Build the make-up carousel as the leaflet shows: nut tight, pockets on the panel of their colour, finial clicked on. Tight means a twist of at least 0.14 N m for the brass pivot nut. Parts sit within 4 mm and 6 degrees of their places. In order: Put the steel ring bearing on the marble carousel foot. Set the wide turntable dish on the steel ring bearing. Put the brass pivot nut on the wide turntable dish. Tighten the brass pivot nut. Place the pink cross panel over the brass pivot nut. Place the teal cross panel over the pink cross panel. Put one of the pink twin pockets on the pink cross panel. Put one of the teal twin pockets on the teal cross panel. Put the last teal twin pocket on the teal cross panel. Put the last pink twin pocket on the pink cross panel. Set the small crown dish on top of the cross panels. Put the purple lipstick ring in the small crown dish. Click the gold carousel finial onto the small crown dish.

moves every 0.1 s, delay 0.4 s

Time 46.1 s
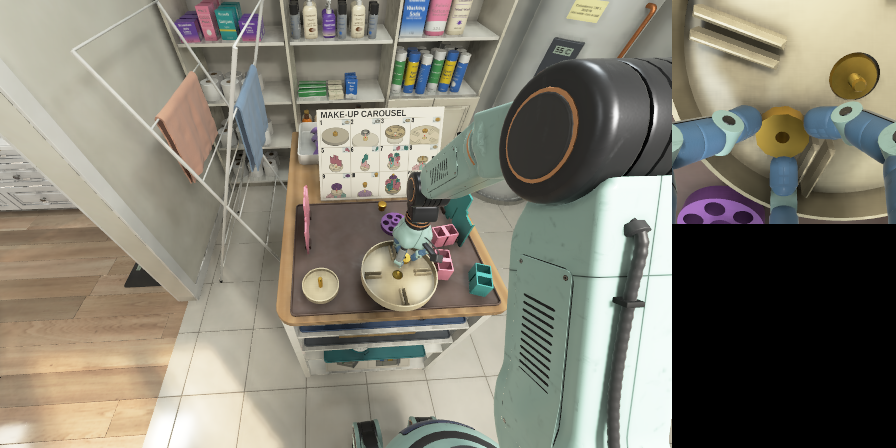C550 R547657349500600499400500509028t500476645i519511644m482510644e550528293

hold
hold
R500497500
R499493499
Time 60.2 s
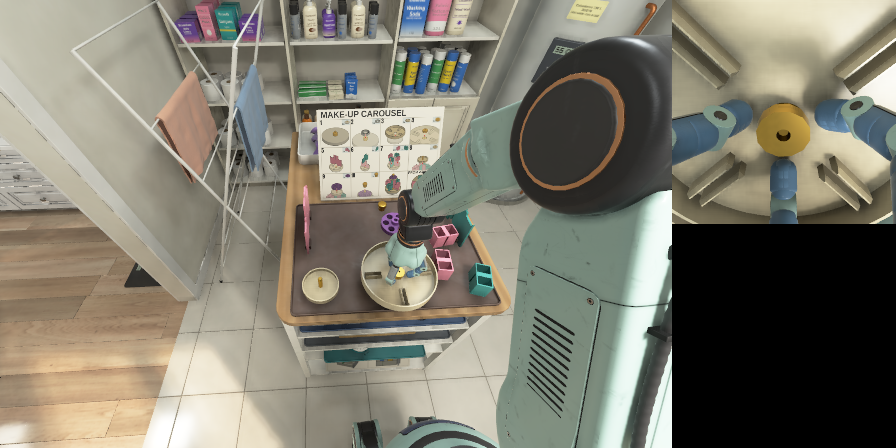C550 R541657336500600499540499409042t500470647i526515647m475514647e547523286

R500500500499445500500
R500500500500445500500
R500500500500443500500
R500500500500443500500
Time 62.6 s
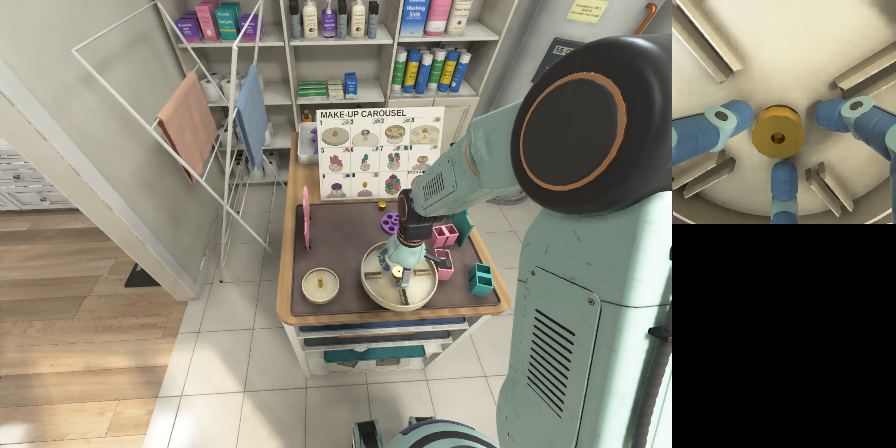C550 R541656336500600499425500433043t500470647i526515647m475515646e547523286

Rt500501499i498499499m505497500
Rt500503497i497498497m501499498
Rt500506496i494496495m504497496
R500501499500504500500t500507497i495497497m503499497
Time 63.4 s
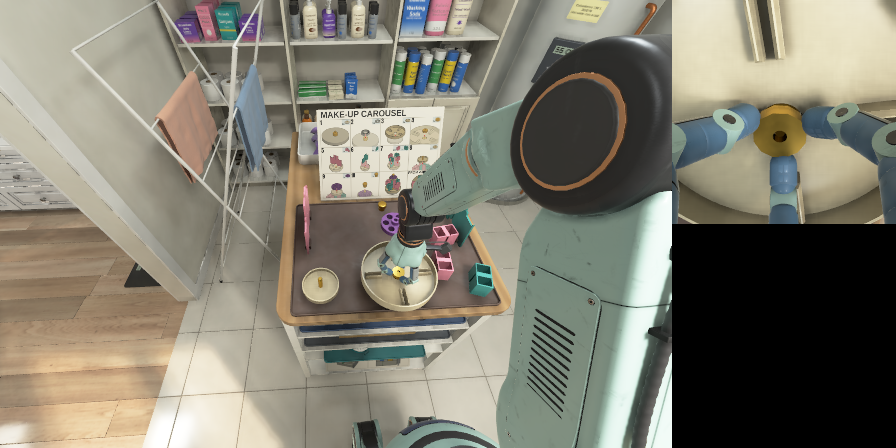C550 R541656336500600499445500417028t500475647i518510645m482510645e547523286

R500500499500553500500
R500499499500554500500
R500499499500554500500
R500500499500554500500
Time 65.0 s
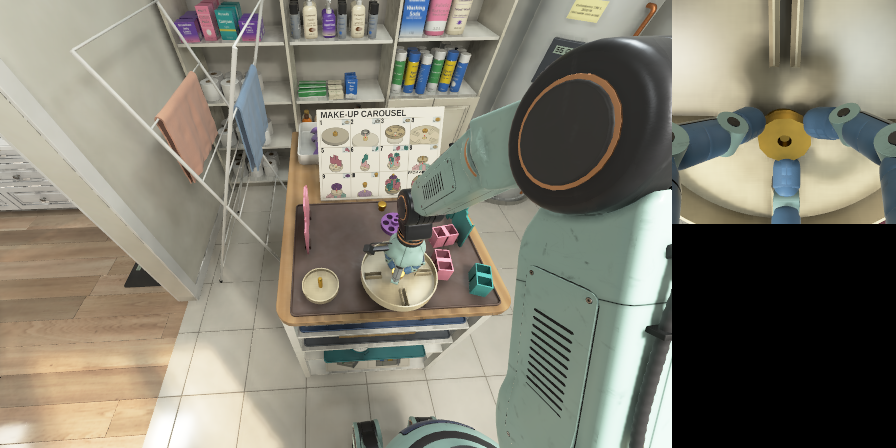C550 R541657336501600499559500581028t500479645i519511646m481513646e547523286

R499500498501554500500i493496497
R499500498501554500500i492496497
R499500498500554500500t500502499
R499500498500554500500i492497497m504495497
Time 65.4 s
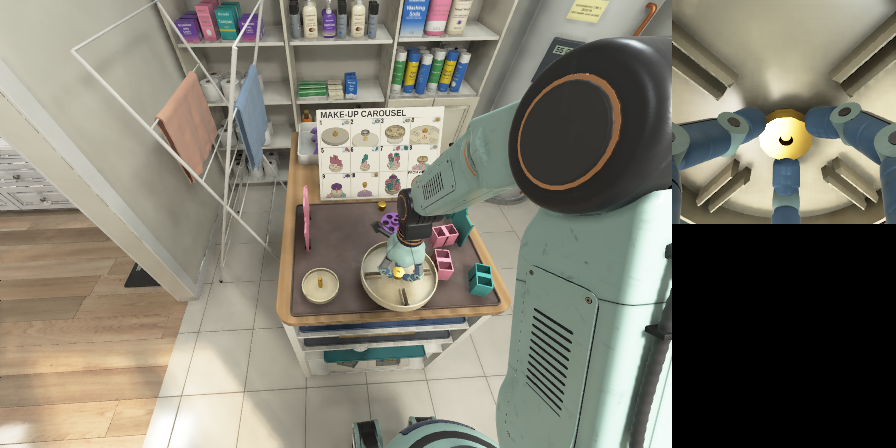C550 R541657336501600499599499512028t500479645i519512646m481512645e547523287

R499500499500554500500
R499500499500549500500i490497496m504496498
R499500499500532500500
hold
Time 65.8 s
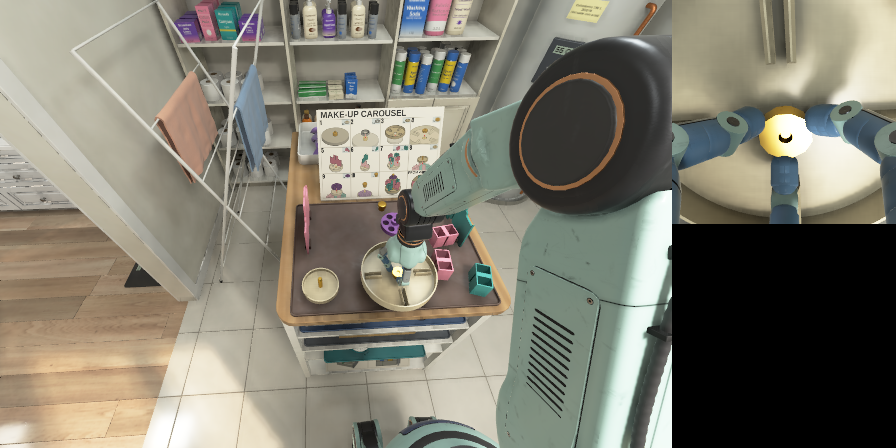C550 R541657336501600499582499443028t500478646i520511646m482511645e547523286

hold
Ri491498497m504498498
Rt500503500i493499498m503499499
Rt500501500i498500500m501499500
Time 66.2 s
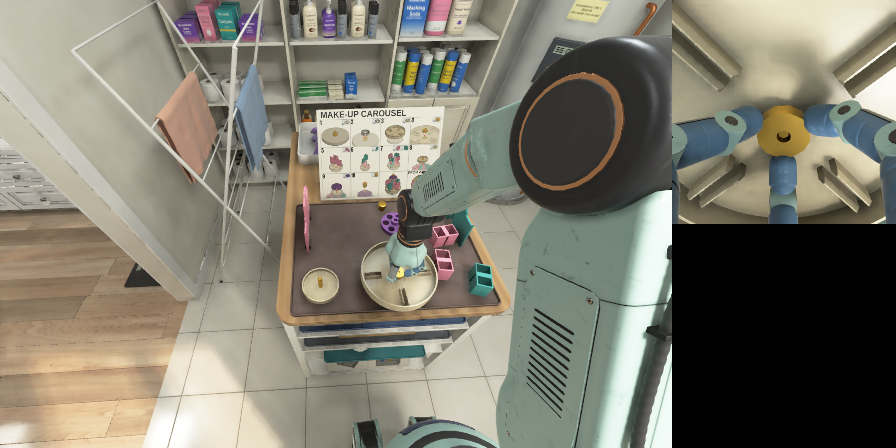C550 R541657336501600499537499407028t500477646i520511646m482510645e547523286

Rt500499500i501500500m499500500
Rt500497500i503502500m497501500
Rt500496500i503502500m496502500
hold
Ri502502500
Rt500499500m497502501
R500500500500496500500t500499500m497502501
R500500500500477500500i501501500m497502501
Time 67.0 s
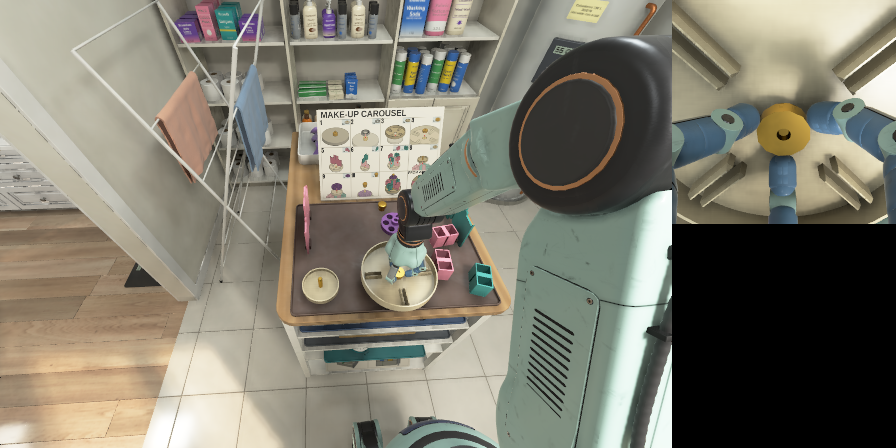C550 R541657336501600499538499407035t500473646i523512646m479511645e547523286

R500500500500456500500t500499500m498502501
R500500500500446500500t500499500
R500500500500444500500
R500500500499445500500
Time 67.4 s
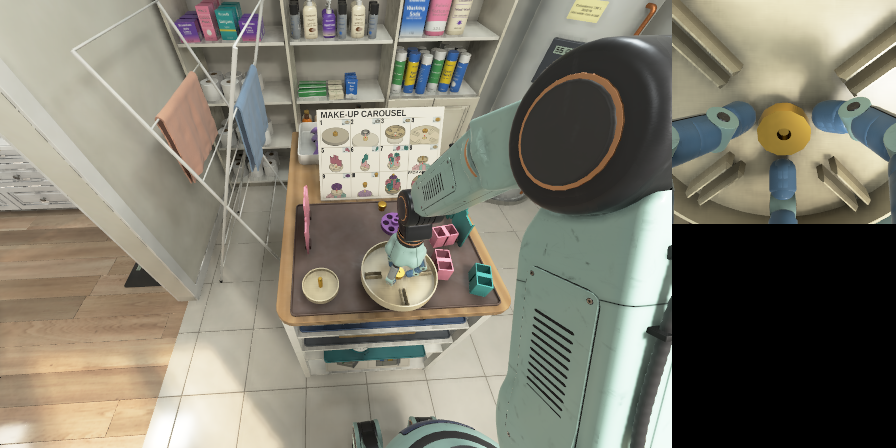C550 R541657336501600499552499414040t500472646i525514646m476513646e547523286

R500500500499444500500
R500500500500444500500
R500500500500445501500
R500500500499444500500
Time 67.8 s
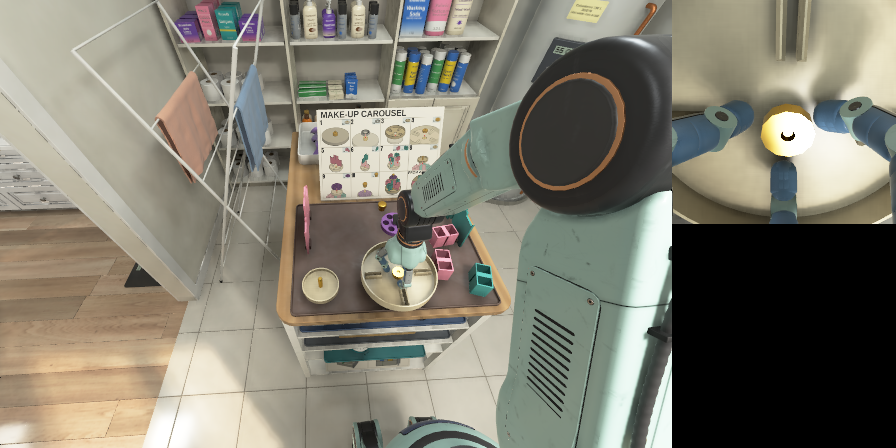C550 R541657336501600499598499481042t500471646i525514646m475514647e547523286

R500500500500444500500
R500500500500444500500
R500500500500445500500
R500500501499445500500
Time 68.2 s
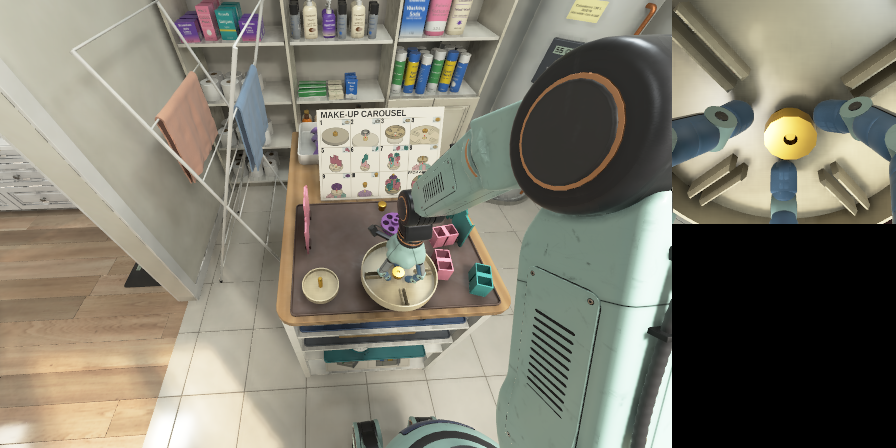C550 R541657336500600499585500553042t500471646i525514646m475514647e547523286

R500500500499444500500
R500500500500444500500
R500500500500444500500
R500500500500444500500
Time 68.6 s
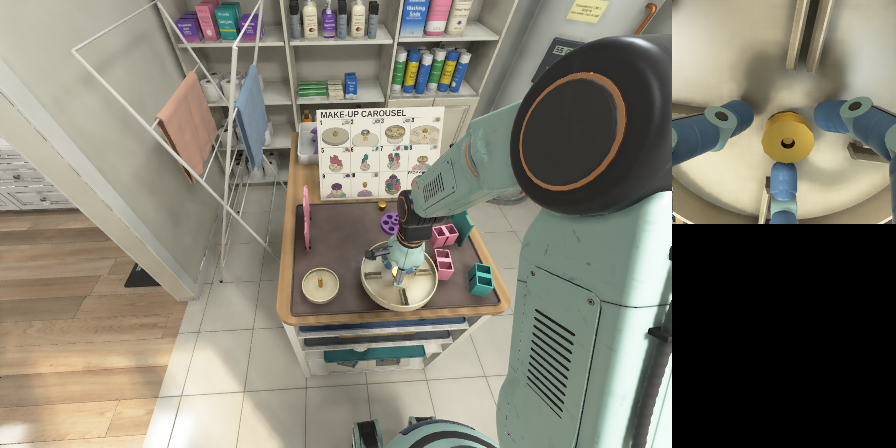C550 R541657336501600499506501600042t500471646i525514646m475514647e547523286

R500500500500444500500
R500500500500445500500
R500500500500445500500
R500500500500443499500
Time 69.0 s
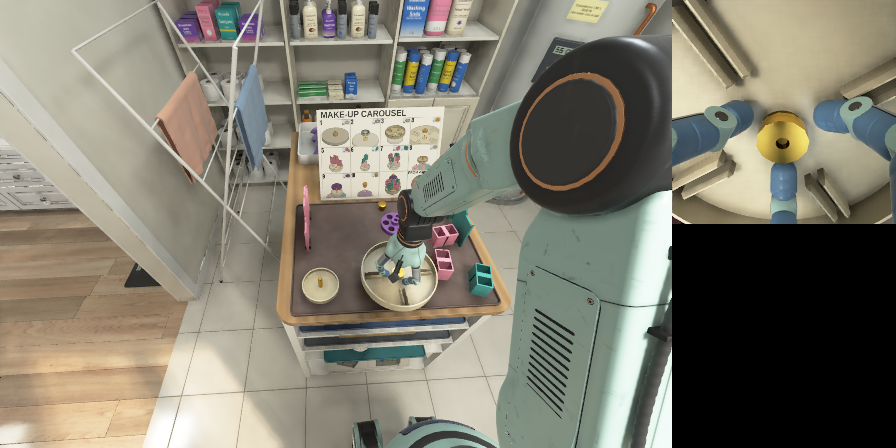C550 R541657336500600499428501570042t500471646i525514646m475514647e547523286

R500500500500444499500
R500500500499444500500
R500500500499444500500
R500500500500444500500
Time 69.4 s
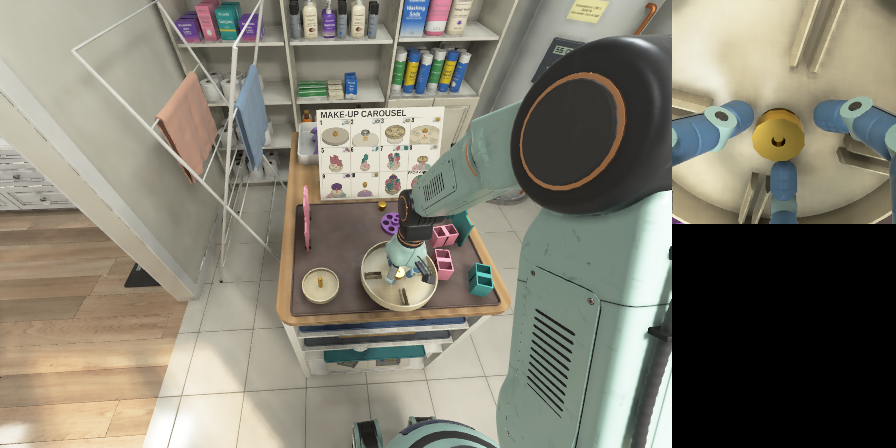C550 R541657336500600499400500492042t500471646i525514646m475514647e547523286

R500500500500447500500
R500500500500458500500
R500500500500470500500t500506500i495497500m505497500
R500500500500484500500t500512500i490494500m511494500
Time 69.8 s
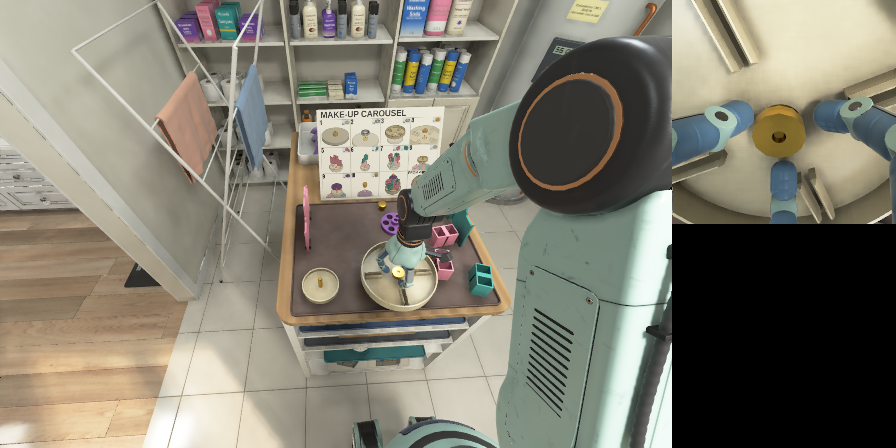C550 R541657336501600499442499419042t500471646i525514646m475514647e547523286

Ri490494500m511494500
Rt500500499i499500499m502499499
R500501499t500506496i492495495m506497495
Rt500512493i484491490m513492491
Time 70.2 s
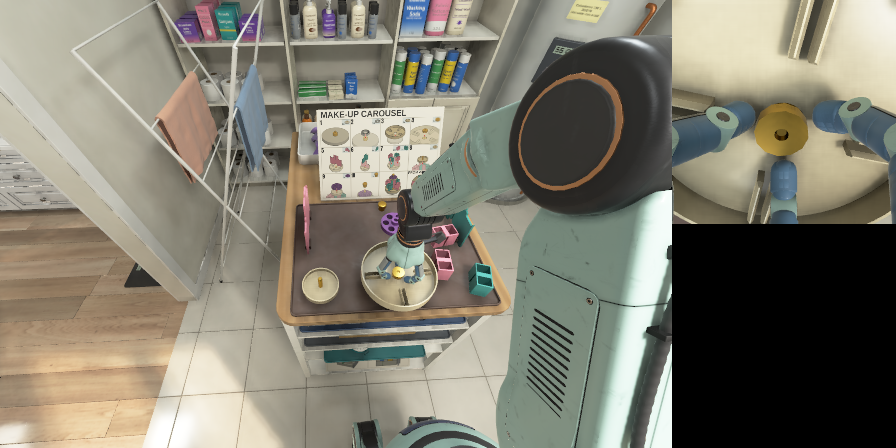C550 R541656336501600499484499401034t500475647i522512647m478512647e547523286

R500500499500504500500t500517492i481489489m517490490
R500499499500524500500m515491492
R500499499500546500500
R500499499500555500500i483490491
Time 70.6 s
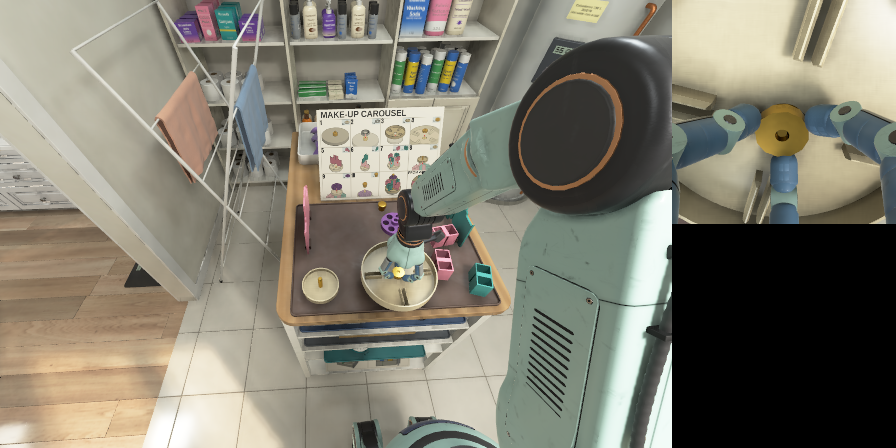C550 R541657336501600499485499401028t500476646i520511646m483510645e547523286

R500499499500556500500i484490491
R500500499500557500500
R500500498500558500500
R500499498500558500500
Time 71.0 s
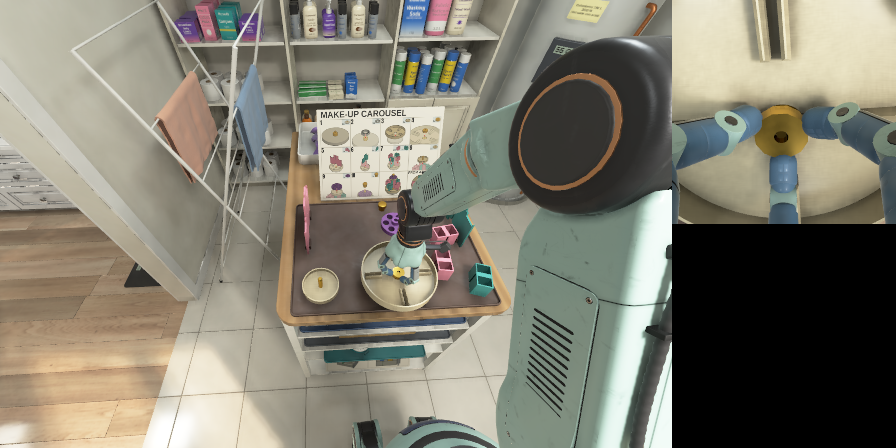C550 R541657336501600499434500425026t500477646i518511645m483509645e547523286

R500499498500557500500
R500500497500557500500i486489491m517492491
R500500497500558500500
R500499497500558500500
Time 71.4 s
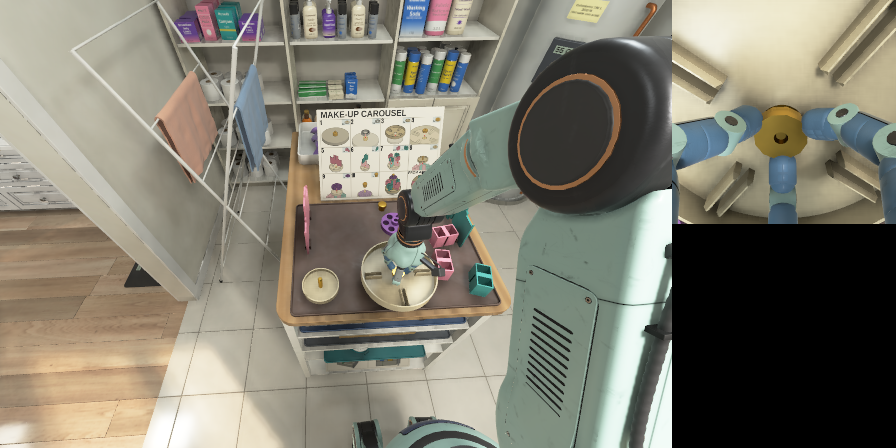C550 R541657336501600499400501502026t500477646i517511645m482509645e547523286

R499499497500557501500
R499500497500557501500t500514493i486487491m517490490
R499499498500556500500
R499499498500558500500
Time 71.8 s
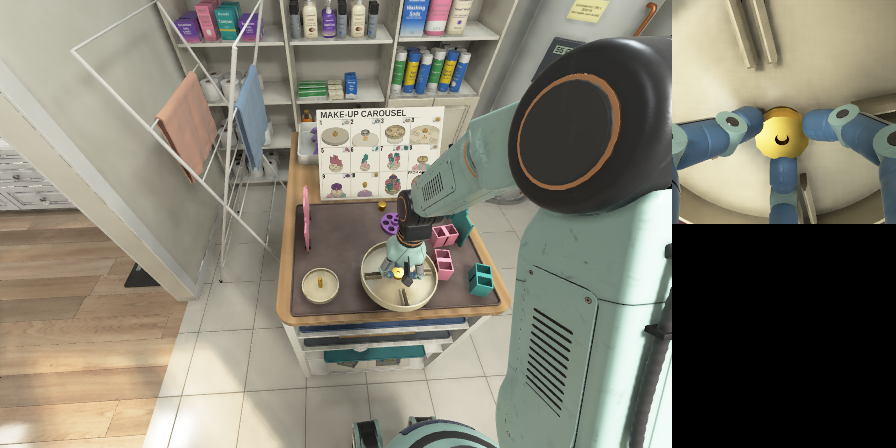C550 R541657336501600500436501577026t500478645i517511645m482510645e547523286

R499499499500555500500
R498499499500540501500
R498499499500524501500t500513494i484487490m515488491
R498499499500518500500
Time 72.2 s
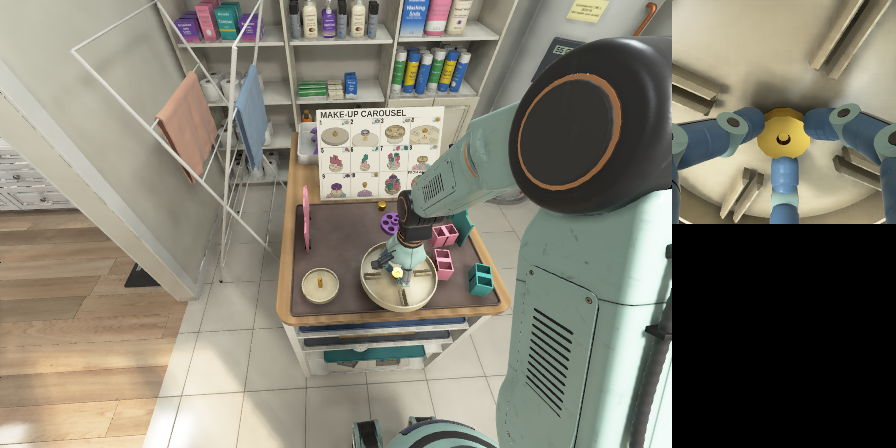C550 R541657336501600499516500599026t500478645i518512645m483511645e547523286

R499499500500517500500i481490490m513485491
R499499500500517500500
R499499500500516500500
R498499500500510500500i480492490m511484491
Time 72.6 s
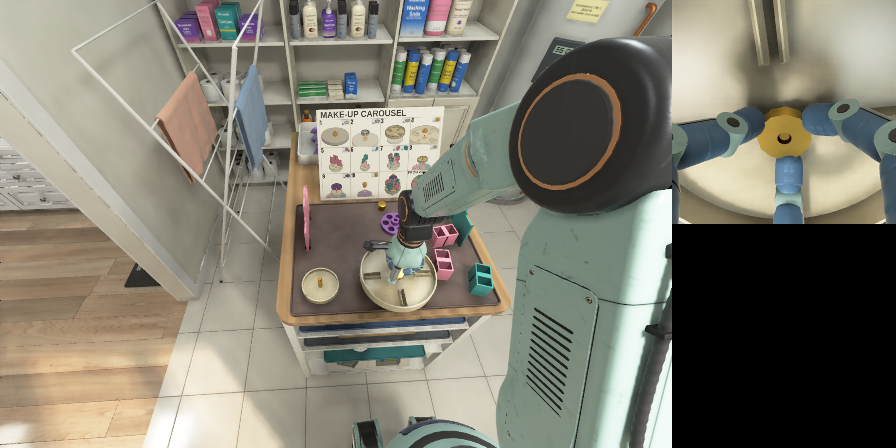C550 R541657336501600499558500582027t500478645i520509645m485513645e547523287

hold
hold
hold
Ri480492490m511483491
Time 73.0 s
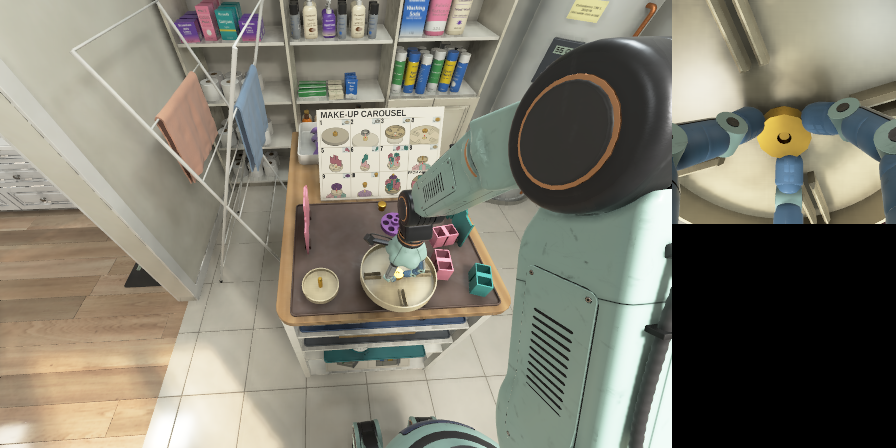C550 R541657336501600499573500569027t500478645i521509645m485513645e547523287

R499499500
hold
hold
R499499500500505500500t500515493i478491488m513482490
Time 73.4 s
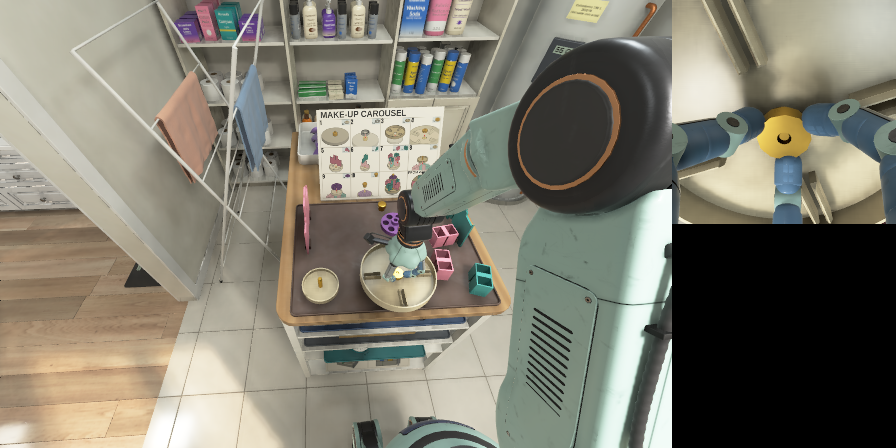C550 R541657336501600499573500568027t500478645i520510645m484512645e547523287

R499499500500508500500i477491488
R499499500500506500500m513481490
hold
Ri477492488
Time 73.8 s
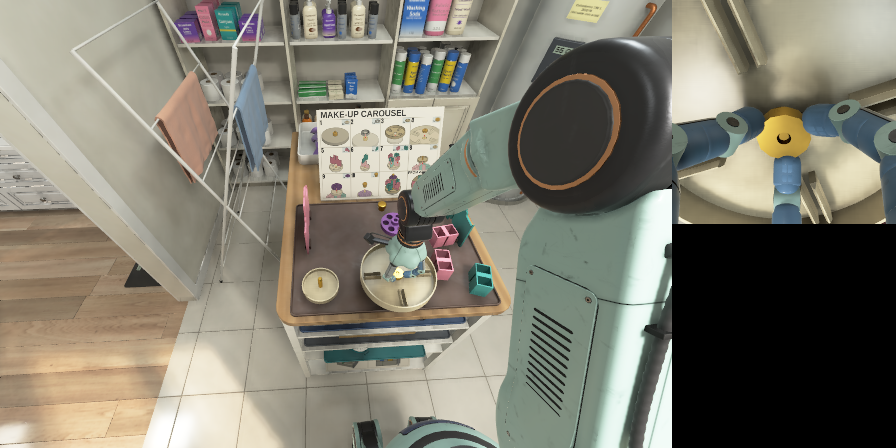C550 R541657336501600499574500567027t500478645i520510645m484512645e547523287

hold
Rt500516493m512480489
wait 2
R499500500500497500500
R498501500500493500500
R497500503500495500500
R496500505
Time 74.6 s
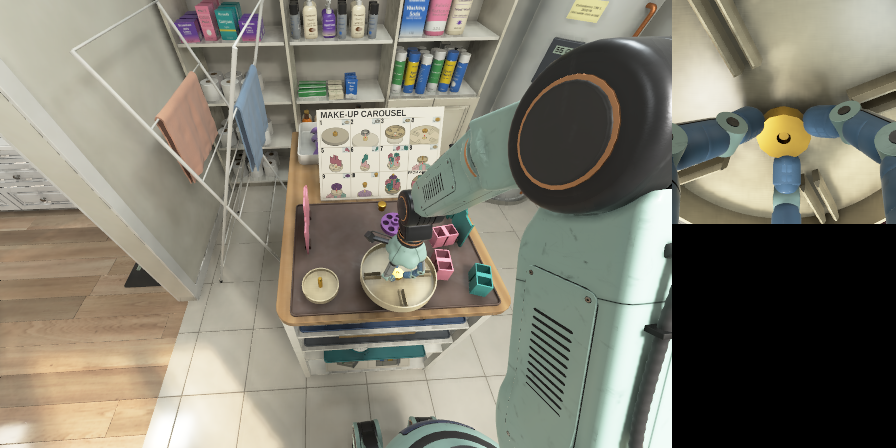C550 R541657336501600499577500564027t500478645i519511645m484511645e547523287

R495500508
R495500511
R496500512t500517492i481491489m517485489
R496500511i483491490m518487489
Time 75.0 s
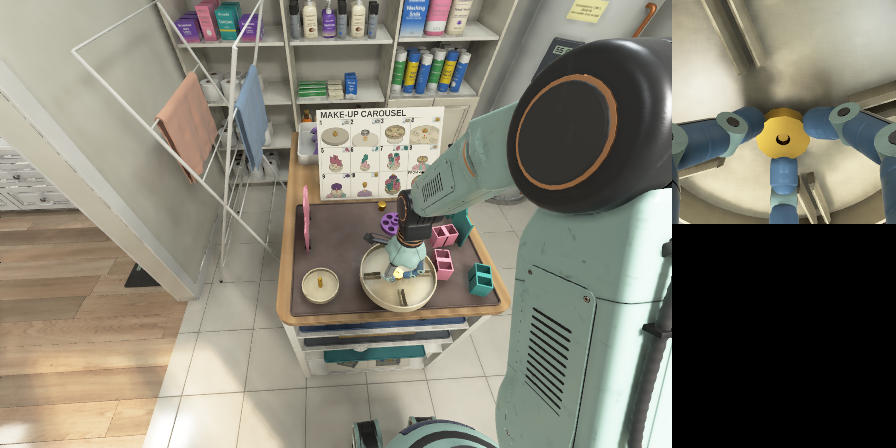C550 R541657337501600498572501570027t500478645i518511645m481510645e547524288

R496500510
R496500509i486489490m520489489
hold
hold
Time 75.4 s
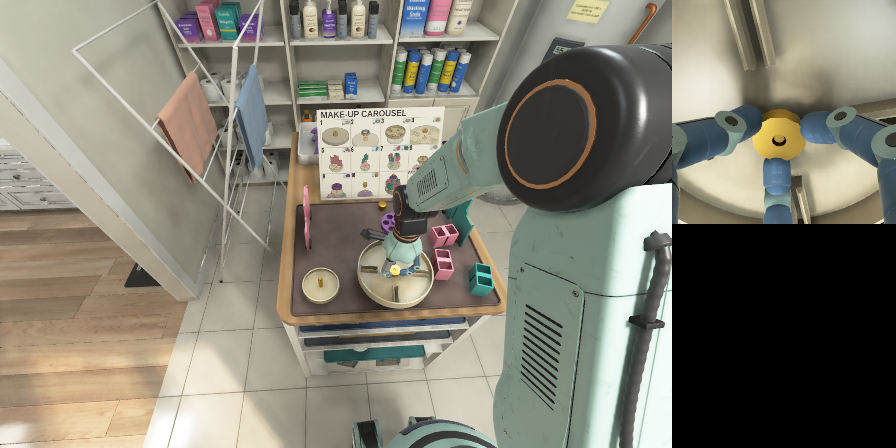C550 R539657340501600498572501570026t500477646i515511644m479506645e546525290

Ri488488491m521491489
hold
Rt500514494i490491494m517493492
Rt500505498i497497498m506497498
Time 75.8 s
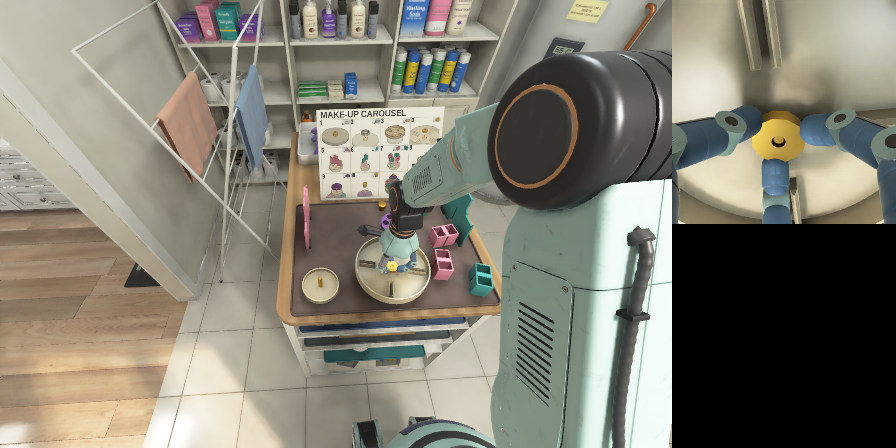C550 R538657342501600498572501569026t500477646i514511644m478506645e546526291

Rt500499500i501501500m499500500
Rt500497500i503502500m497501500
R500500502501500500500t500495500i504503500m496502500
Rt500494500i509504501m496506500
R500500501t500494501i509503502m497508501
Rt500498501m499506501
R500500499i504500502m500504501
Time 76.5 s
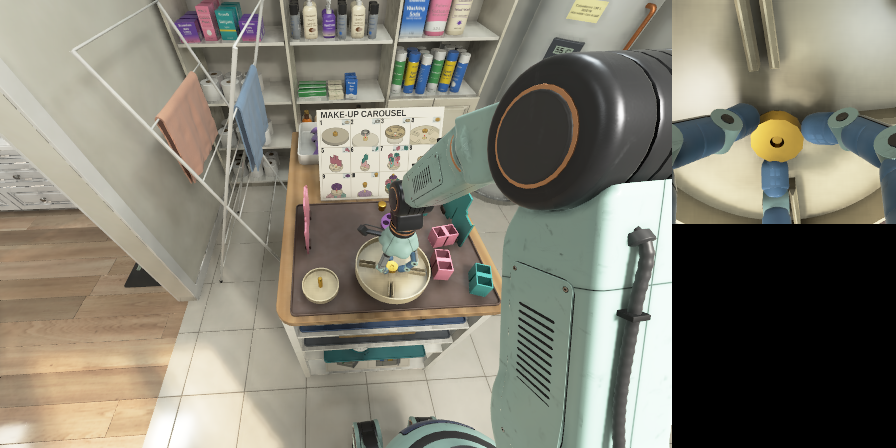C550 R538657343501600498572501569032t500474646i516512644m475507646e546526290

R500499496t500501500i502500501
R501496493
R500487495i501500500
R495479500502500501500
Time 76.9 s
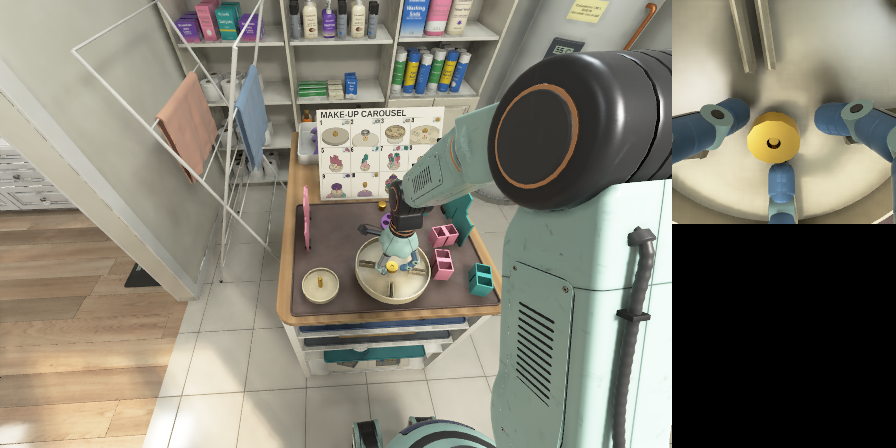C550 R538657343501600499572500569045t500469647i525516646m473515647e546526290

R481475509509502503500
R467474516516504506500t500501500i499499500m501499500
R458472519522509510500t500505499i494496498m507496498
R455470521525514513500t500504500i497498500m504498500
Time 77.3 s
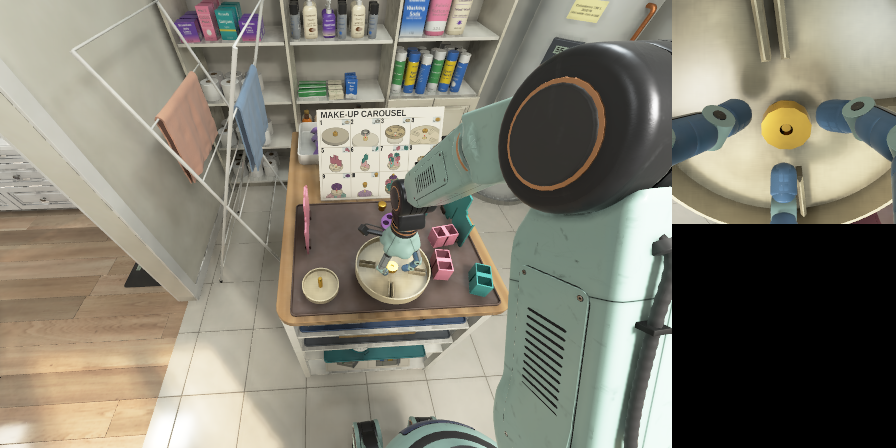C550 R537652341500600500572500569046t500469647i526515647m473515647e546523286

R455470522517519513500t500506499i493496498m507496498
R454470523506523513500t500502501i498499501m502499501
R452470525500525511500t500505498i494497498m506497498
R452471525497524509500t500502500i499500501m501500501
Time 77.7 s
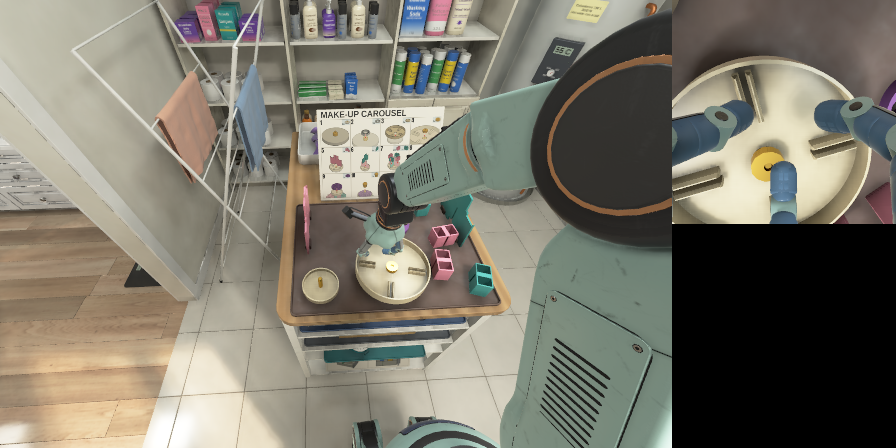C550 R520640350490595531582490557038t500473646i523513646m477513646e544516275

R450473525498520504500t500506498i494496498m506496498
R451476525500516500500t500498501i502501501m498501501
R456483523502511498500t500505498i493496497m508495497
R463491519502506498500t500498501i503502501m497502501
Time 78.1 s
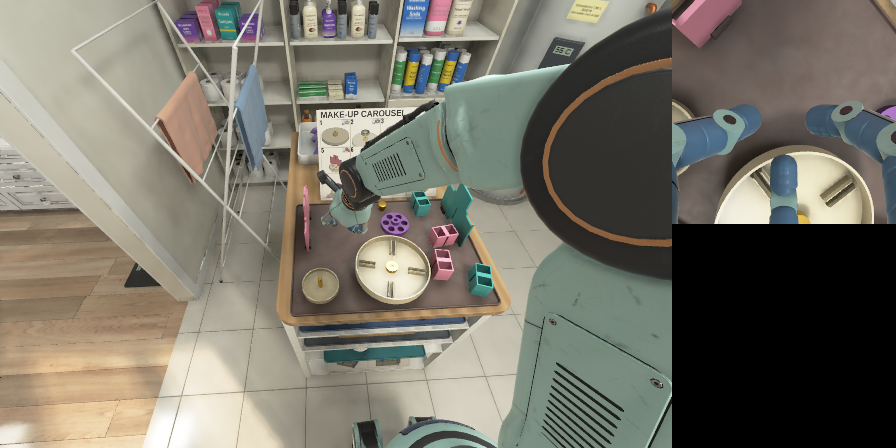C550 R500627361488592538597502524028t500477645i519511645m481511645e538517274

R477503512502502499500t500499501
R489512506i504502502
R497511502
hold
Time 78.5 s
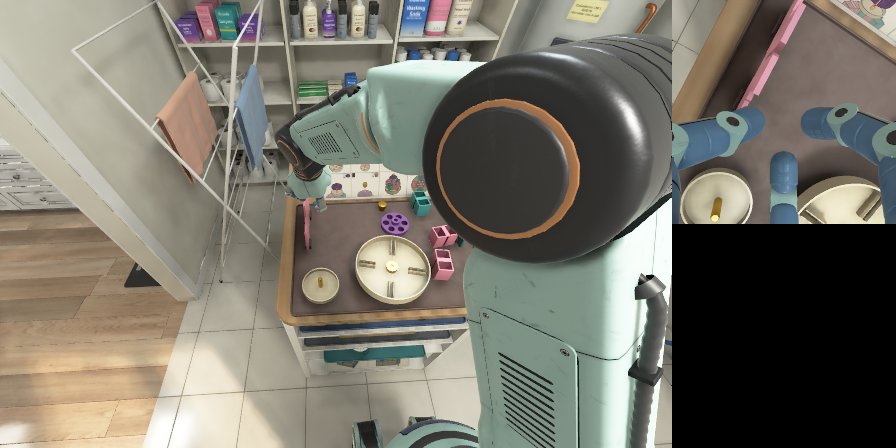C550 R481619371497592540600500507021t500480645i516509644m485509645e528524281

hold
hold
R502507505
R504515509
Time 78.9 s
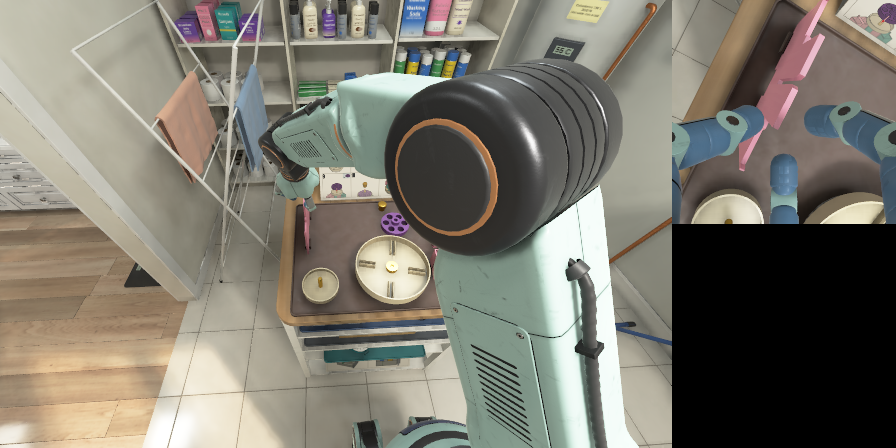C550 R478622372498591541600500507029t500477646i520511646m480511646e525526284

R503520507
R501520503
R501517500
R500512500
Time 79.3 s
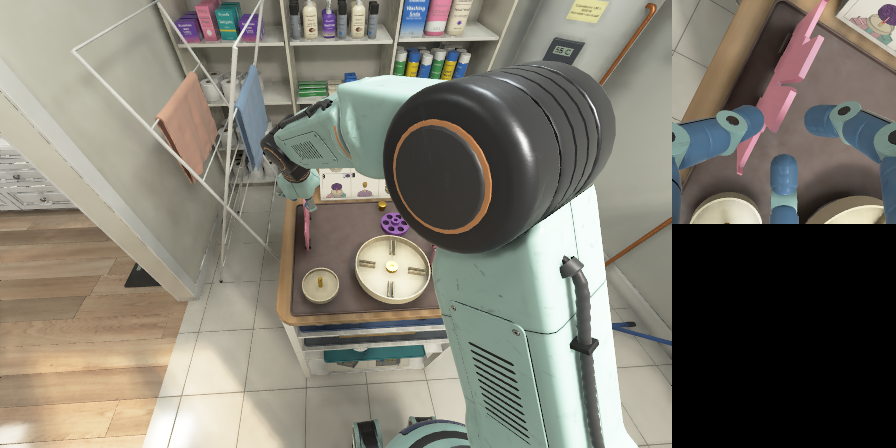C550 R478626374497591541600500507030t500477646i520511646m480511646e524528286

R500506500
hold
hold
R500500500t500505500i496498500m503498500
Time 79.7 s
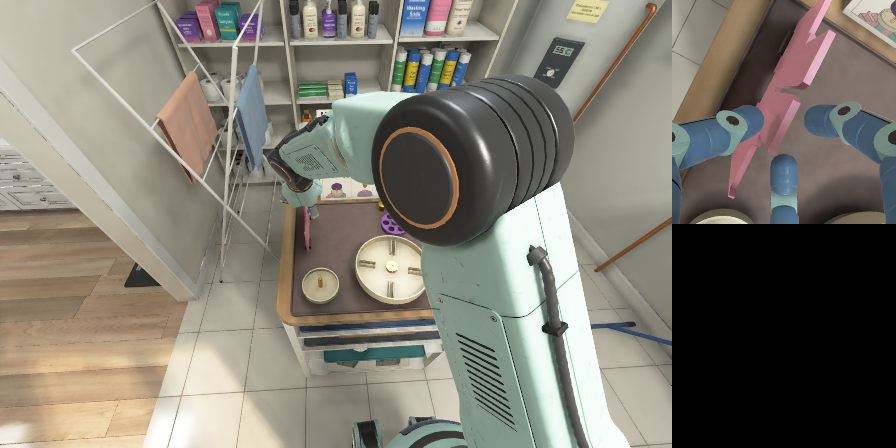C550 R479633375497591541600500507030t500477646i520511646m480511646e523530288

hold
Rt500505500m503498500
Rt500505500i496498500m504498500
Rt500505500i496498500
Rt500505500i496498500m504498500
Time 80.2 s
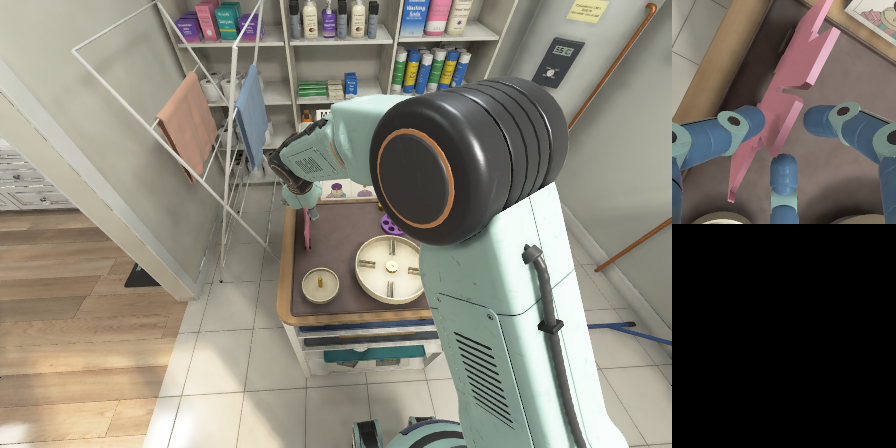C550 R479633375497591541600500507024t500481647i518510646m482510646e523530288

Rt500505500i496498500m504498500
Rt500505500i496498500m504498500
Rt500505500i496497500m504498500
Rt500499500i496497500m499500500
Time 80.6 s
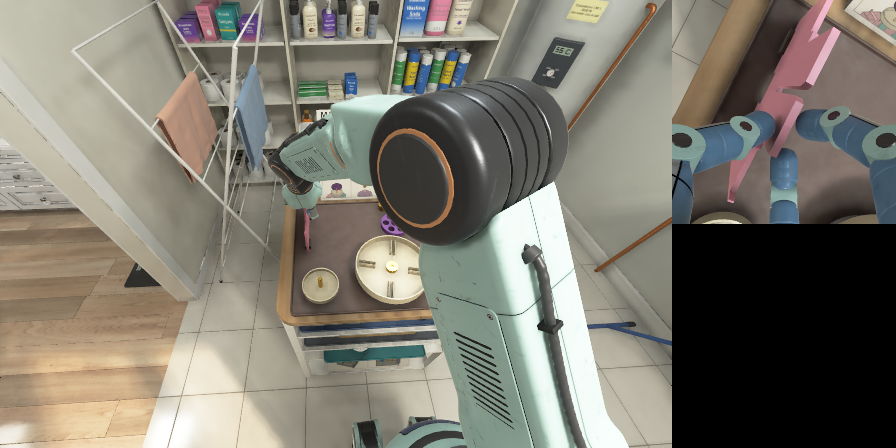C550 R479633375497591541600500507015t500486647i513508646m485509646e523530288

Ri495496499m499500500
Ri494496499
Ri494496499
Rt500506497i494495496m506496497
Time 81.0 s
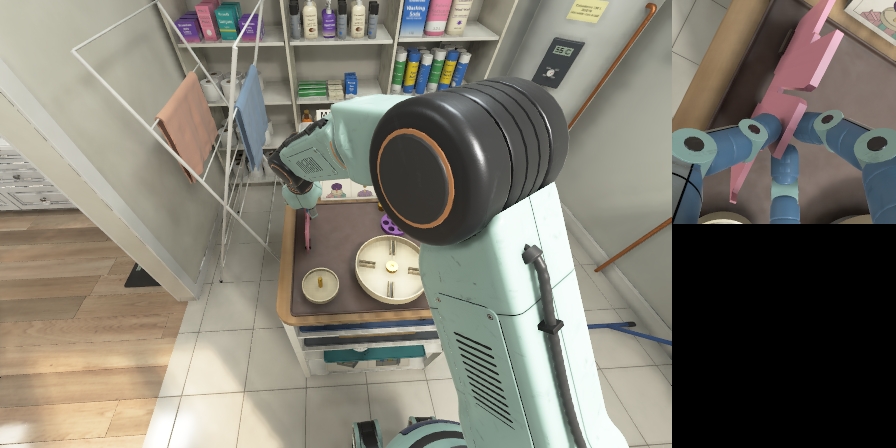C550 R479633375497591541600500507009t500489648i511507648m488508647e523530288

Rt500517491i482489486m519489488
Rt500527483i472483474m529483477
Rt500528481i471481471m528483476
Ri472480473m527484476
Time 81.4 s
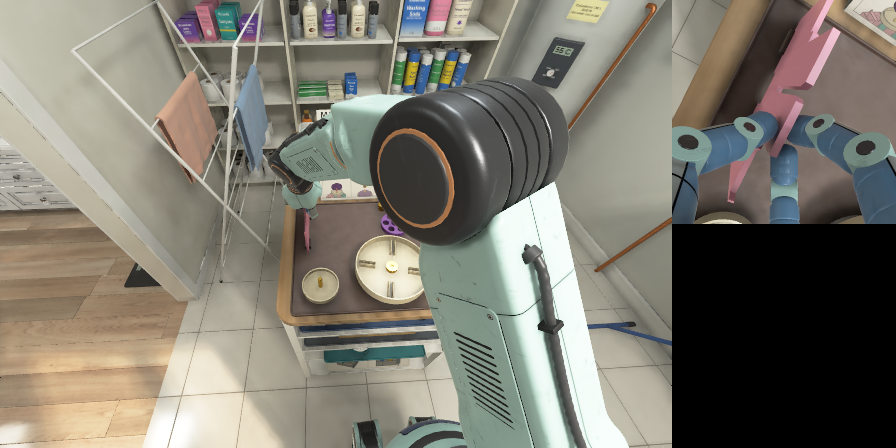C550 R479633375497591541600500507008t500487647i506505647m488507646e523530288

Ri473480473
Rt500526483
hold
R500498500
R500488500
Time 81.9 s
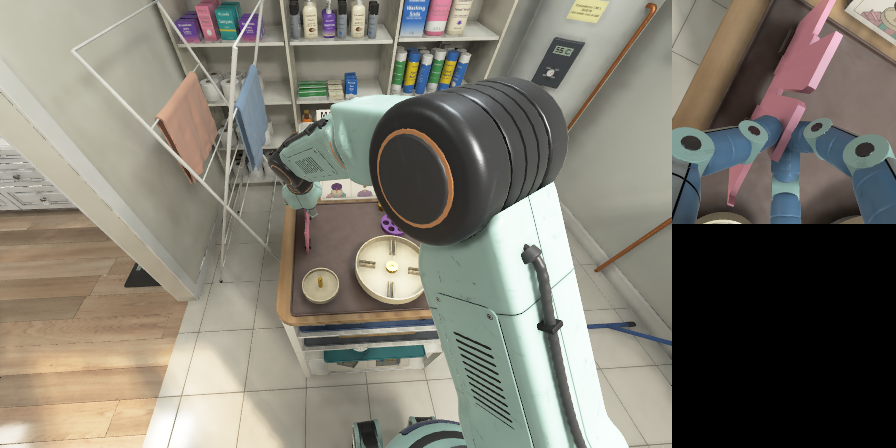C550 R479633375497591541600500507000t500490646i504505645m493505644e523530288

R502476498
R514469492500498500500
R528466486499495499500
R541472479497487498500
R550480475495478498500t500526482i474479473
R549487476495471498500
